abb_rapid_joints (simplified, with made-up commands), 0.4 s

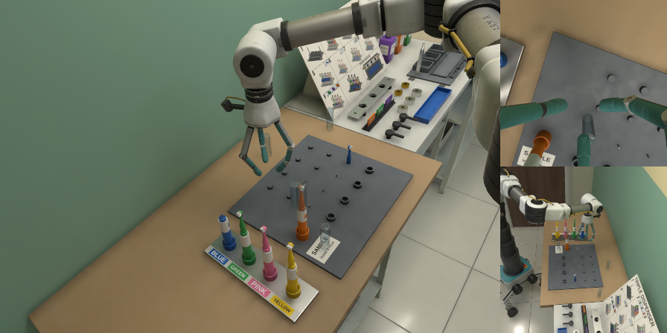R joints 82 104 -93 94 -89 78 -50, 311 -618 997, 0 0 -100, -76 -65 0, 42, tips 0 -28 199, 23 14 199, -24 14 199. Torso joints 469. Base. Camera 283 50 1610, 8 -74 -67, -99 0 -11
MoveAbsJ [81.6,103.5,-93.5,93.6,-89.1,78.1,-50.2], v10, fine, tool0;
g_MoveTo 42.0;
Set_thumb [0.0,-27.7,199.4];
Set_index [23.3,13.6,199.4];
Set_middle [-23.8,13.9,199.1];
Set_torso [468.9];
Set_base [0.0,0.0,0.0];

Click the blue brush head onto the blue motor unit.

MoveAbsJ [79.8,115.3,-99.4,89.2,-85.4,71.3,-67.9], v300, fine, tool0;
Set_thumb [0.0,-27.8,199.4];
Set_index [23.4,14.0,198.7];
Set_middle [-23.9,13.4,198.5];
Set_base [-0.3,0.0,0.0];
